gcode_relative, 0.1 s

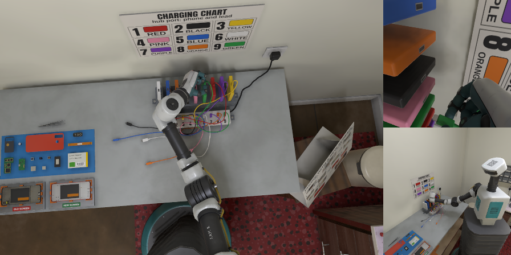R 528 -559 1014, -42 -72 -55, 86 -50 -1, 1, tips 19 35 106, 19 57 108, 7 45 62, -10 43 56, -22 42 51. Base. Camera 283 -297 2091, 14 -10 -99, -63 -78 -1

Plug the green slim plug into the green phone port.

G91 G1 X0.0 Y0.0 Z0.0 A0.0 B0.0 C0.0 S0.0
